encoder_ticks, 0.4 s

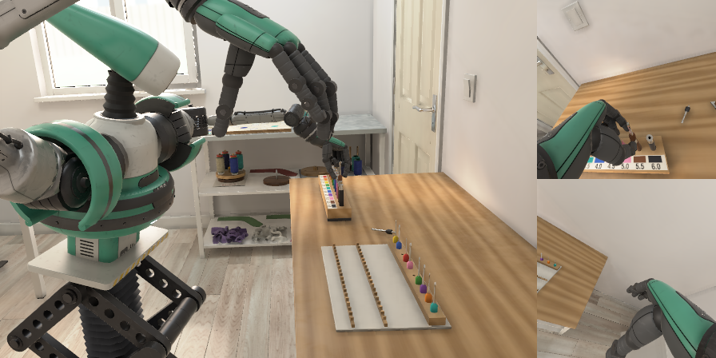R joints 8 121 31 90 114 -79 16, 482 -387 434, 0 0 -100, 100 0 0, 96, tips 15 -12 123, 21 106 124, 4 106 125, -13 107 122, -28 104 102. L joints 118 107 -105 113 73 -54 48, 466 497 129, 18 -26 -95, -85 -53 -2, 10, tips 15 -29 124, 15 -65 125, 6 -43 75, -10 -40 66, -22 -39 59. Torso joints 202. Base. Camera 603 -880 522, -24 93 -28, 97 24 -5
2142,3424,2402,3071,3346,1150,2225,96,15,-12,123,21,106,124,4,106,125,-13,107,122,-28,104,102,3388,3271,850,3331,2876,1439,2592,10,15,-29,124,15,-65,125,6,-43,75,-10,-40,66,-22,-39,59,202,0,0,2048

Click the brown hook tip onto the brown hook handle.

2142,3424,2402,3071,3346,1151,2225,96,15,-12,123,21,106,124,4,106,125,-13,107,122,-28,104,102,3384,3266,847,3337,2867,1442,2607,10,15,-28,125,15,-65,126,6,-43,75,-10,-40,67,-21,-39,60,202,0,0,2048
